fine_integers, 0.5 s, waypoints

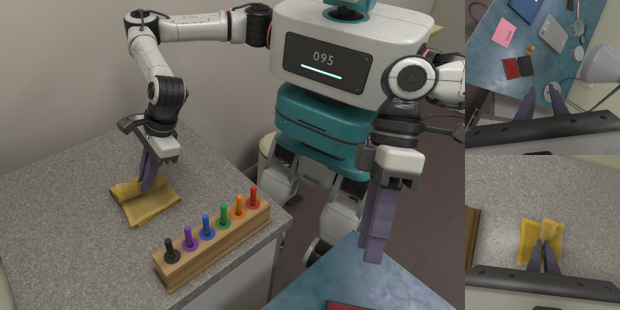R 510 -243 927, 28 -20 -94, -28 -95 12, 8. L 451 256 1064, 46 22 -86, 77 38 51, 34. Base. Camera 802 261 1517, -58 -46 -68, -62 79 0
51046,-24343,92671,29187,-3863,4606,798,45136,25606,106419,14744,23570,6449,3385,0,0,0

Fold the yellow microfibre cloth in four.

51324,-23211,91025,28976,-3853,4958,3998,45158,25580,106397,14744,23568,6441,3385,4,7,2
